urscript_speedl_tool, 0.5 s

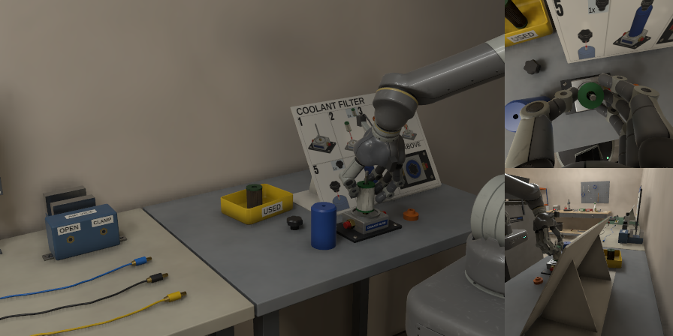R 255 500 1334, -13 88 45, 95 -2 32, 38, tips 0 -29 176, 30 24 177, 0 32 179, -30 25 178. Camera 607, -1 31 95, 100 3 0

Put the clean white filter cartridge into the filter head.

speedl(in_tool([-0.009, -0.001, 0.018, 0.00, 0.00, 0.00]), a=5)
rq_move(189)
set_thumb([0.000, -0.008, 0.002])
set_index([0.000, 0.001, 0.001])
set_middle([0.000, 0.018, 0.004])
set_ring([0.000, 0.000, -0.002])
